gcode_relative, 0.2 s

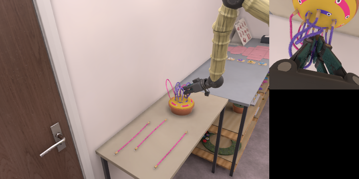R 784 -265 165, 83 -10 -55, 12 99 0, 6. Base. Camera 282 865 847, 56 -68 -48, -79 -61 -8

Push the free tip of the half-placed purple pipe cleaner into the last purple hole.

G91 G1 X-2.0 Y-3.1 Z0.9 A0.1 B0.7 C-10.8 S0.1
